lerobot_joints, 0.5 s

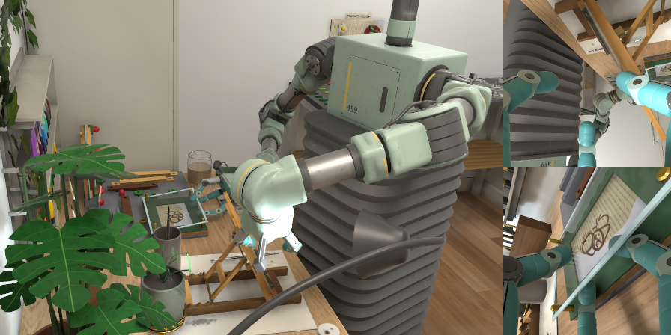R joints -15 48 -39 124 -31 -68 -69, 399 -303 48, 93 -13 -33, -32 10 -94, 40, tips 0 -25 146, 32 12 147, -22 12 146. L joints 98 29 -119 63 -66 106 -26, 506 156 234, -49 -45 -74, 87 -35 -36, 61, tips 0 39 147, 33 -19 146, -33 -19 146. Torso joints 403. Base. Camera 1058 807 763, -55 -72 -42, -81 58 6
{"right_j1.pos": -14.9, "right_j2.pos": 47.5, "right_j3.pos": -38.6, "right_j4.pos": 124.4, "right_j5.pos": -30.9, "right_j6.pos": -67.6, "right_j7.pos": -69.4, "right_grip.pos": 28, "right_thumb_x.pos": 0.0, "right_thumb_y.pos": -24.9, "right_thumb_z.pos": 146.5, "right_index_x.pos": 32.5, "right_index_y.pos": 12.0, "right_index_z.pos": 147.0, "right_middle_x.pos": -21.6, "right_middle_y.pos": 12.4, "right_middle_z.pos": 146.5, "left_j1.pos": 98.3, "left_j2.pos": 28.7, "left_j3.pos": -119.0, "left_j4.pos": 63.0, "left_j5.pos": -65.6, "left_j6.pos": 106.0, "left_j7.pos": -26.4, "left_grip.pos": 43, "left_thumb_x.pos": 0.0, "left_thumb_y.pos": 38.9, "left_thumb_z.pos": 146.7, "left_index_x.pos": 33.1, "left_index_y.pos": -19.4, "left_index_z.pos": 146.1, "left_middle_x.pos": -33.3, "left_middle_y.pos": -19.1, "left_middle_z.pos": 146.4, "t1.pos": 403.1, "forward.pos": 0.0, "left.pos": 0.0, "turn_left.pos": 0.0}

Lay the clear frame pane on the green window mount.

{"right_j1.pos": -7.6, "right_j2.pos": 51.4, "right_j3.pos": -33.9, "right_j4.pos": 136.6, "right_j5.pos": 19.6, "right_j6.pos": -87.4, "right_j7.pos": -81.4, "right_grip.pos": 30, "right_thumb_x.pos": 0.0, "right_thumb_y.pos": -24.9, "right_thumb_z.pos": 146.5, "right_index_x.pos": 28.9, "right_index_y.pos": 22.1, "right_index_z.pos": 148.5, "right_middle_x.pos": -21.8, "right_middle_y.pos": 12.4, "right_middle_z.pos": 146.4, "left_j1.pos": 98.4, "left_j2.pos": 28.8, "left_j3.pos": -119.0, "left_j4.pos": 63.1, "left_j5.pos": -65.5, "left_j6.pos": 106.0, "left_j7.pos": -26.3, "left_grip.pos": 43, "left_thumb_x.pos": 0.0, "left_thumb_y.pos": 39.0, "left_thumb_z.pos": 146.6, "left_index_x.pos": 32.9, "left_index_y.pos": -19.5, "left_index_z.pos": 146.0, "left_middle_x.pos": -33.6, "left_middle_y.pos": -19.6, "left_middle_z.pos": 146.1, "t1.pos": 403.0, "forward.pos": 0.0, "left.pos": 0.1, "turn_left.pos": 0.0}
